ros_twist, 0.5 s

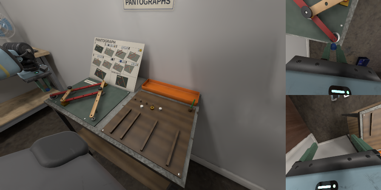R 384 -198 228, 0 0 -100, 0 100 0, 110. L 302 779 65, 0 -1 -100, -99 -10 0, 19. Base. Head 34 39. Camera 210 48 414, 64 44 -63, 56 -83 0

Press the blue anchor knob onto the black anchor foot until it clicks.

right_twist: {linear: {x: 0.000, y: 0.000, z: 0.000}, angular: {x: 0.00, y: 0.00, z: 0.00}}
right_gripper: {position: 0.110}
left_twist: {linear: {x: 0.004, y: -0.028, z: -0.025}, angular: {x: 0.00, y: 0.00, z: 0.00}}
left_gripper: {position: 0.000}
cmd_vel: {linear: {x: 0.000, y: 0.000}, angular: {z: 0.000}}
head: {pan: 0.00, tilt: 0.00}
